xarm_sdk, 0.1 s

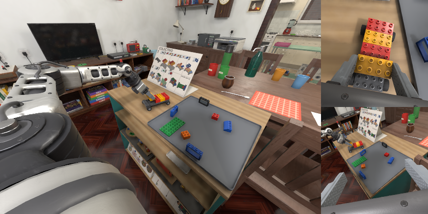R 340 -135 381, 51 77 -38, 85 -53 4, 110. L 479 541 79, 59 -17 -79, -28 -96 0, 62. Base. Head 46 36. Camera 101 63 431, 56 58 -59, 72 -70 0
right.set_servo_cartesian([339.9, -134.6, 380.6, 173.4, -67.4, 64.0])
right.set_gripper_position(850)
left.set_servo_cartesian([479.3, 541.0, 79.1, 180.0, -37.8, -16.2])
left.set_gripper_position(482)
base.move(0.0, 0.0, 0.0)
head.move(45.9, 36.0)

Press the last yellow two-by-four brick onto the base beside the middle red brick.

right.set_servo_cartesian([340.0, -134.5, 380.5, 173.4, -67.4, 64.0])
left.set_servo_cartesian([480.0, 540.3, 66.1, 179.9, -37.7, -16.2])
left.set_gripper_position(397)
